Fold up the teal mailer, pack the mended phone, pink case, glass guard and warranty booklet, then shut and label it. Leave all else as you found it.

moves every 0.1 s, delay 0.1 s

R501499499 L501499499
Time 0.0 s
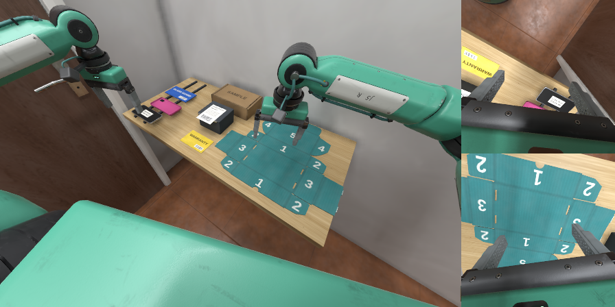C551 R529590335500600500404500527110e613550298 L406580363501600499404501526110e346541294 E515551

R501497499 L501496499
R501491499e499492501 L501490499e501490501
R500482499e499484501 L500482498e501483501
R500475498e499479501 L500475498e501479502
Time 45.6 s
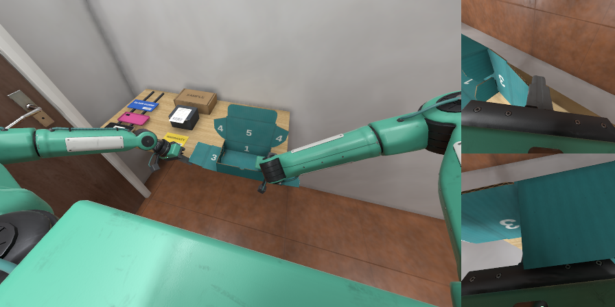C551 R536643354517572567403500525002e602549305 L450646355560580508422556529000e349562302 E515551

L513472498503499501500
L516473498504499501500
L519474498506498501510
L521476500508497501507
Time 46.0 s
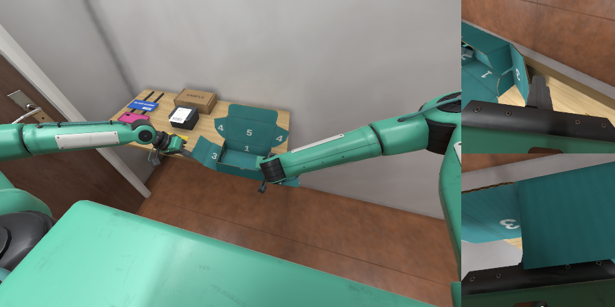C551 R536643354517572567403499525002e602549305 L455634354559580513421553530000e348560301 E515551

L522479501509497502506
L522483505510497504500e512496519
L521487509511496507521e516494525
L518490514512495509500e521497528
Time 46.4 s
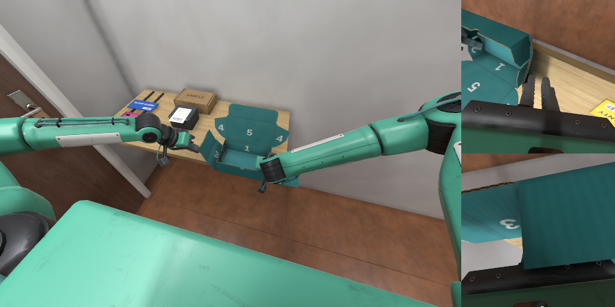C551 R537643354517572567403499526002e602549305 L464625355555579526418546533011e351558306 E515551

L516492516512494511514
L515494517512494511500
L516494518512494511516
L517494519512494512500
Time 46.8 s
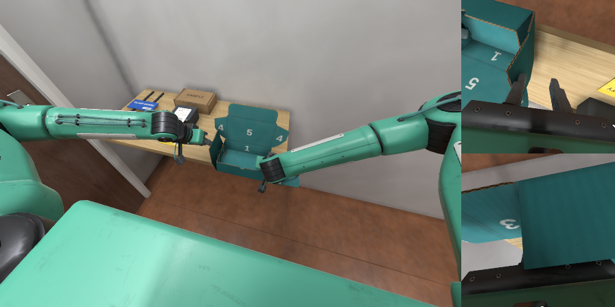C551 R536642353518572567403500526002e602548305 L471621361540580544410527533040e361557318 E515551

L517494517511495512500
L512496510507497507500
hold
hold
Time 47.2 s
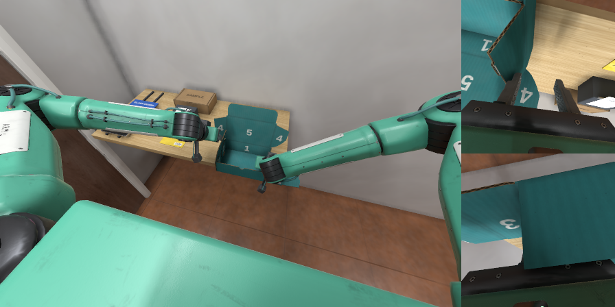C551 R536642353518572567403500526002e601548305 L477619368525578558405508530056e373557330 E515551

hold
hold
L507498502501498503500
L513496503503497506506
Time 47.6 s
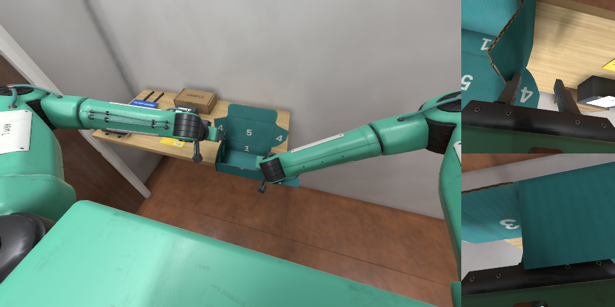C551 R536642353517572567403500525002e602548305 L477619368525577558405508529056e373557330 E515551

L516497504503498505500
L515501503502499503503e522498514
L514506502501499502500
L514510501
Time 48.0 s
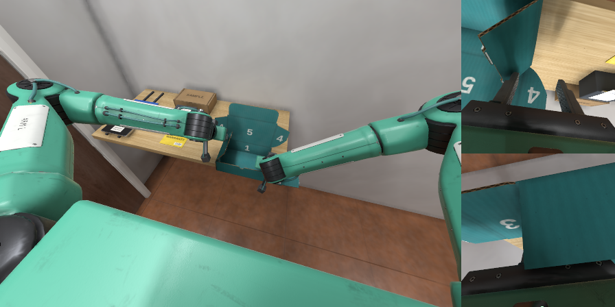C551 R536642353518572567404499526002e602548305 L482619369518577561404501527063e382556336 E515551

L512513500
L510514499
L510513498
L511514498
